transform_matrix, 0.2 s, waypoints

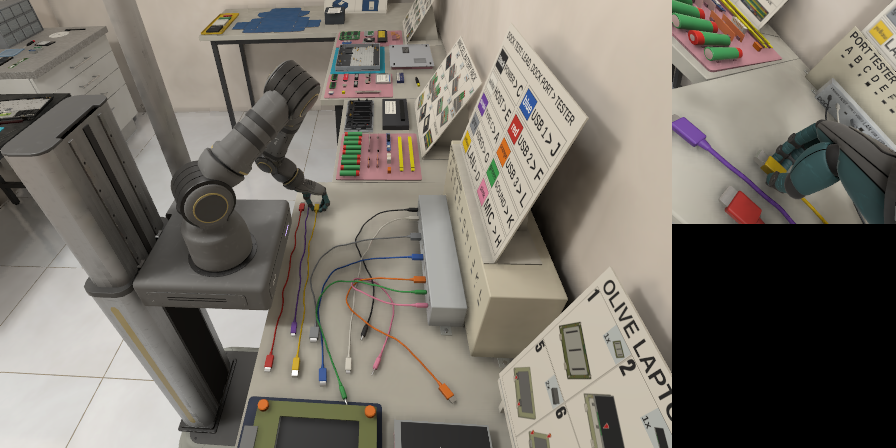R 219 316 12, 0 5 -100, 100 1 0, 9, tips 12 28 104, 20 49 105, 5 50 105. Base. Camera 391 -594 776, -10 74 -67, 100 8 -5
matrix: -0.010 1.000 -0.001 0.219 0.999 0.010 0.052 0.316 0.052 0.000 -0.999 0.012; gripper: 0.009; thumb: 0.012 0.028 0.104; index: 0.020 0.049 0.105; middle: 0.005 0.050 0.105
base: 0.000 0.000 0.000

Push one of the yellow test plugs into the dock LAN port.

matrix: 0.085 0.996 0.005 0.225 0.995 -0.086 0.051 0.312 0.051 0.001 -0.999 0.036; gripper: 0.000; thumb: 0.015 0.049 0.096; index: 0.018 0.039 0.102; middle: 0.004 0.041 0.101
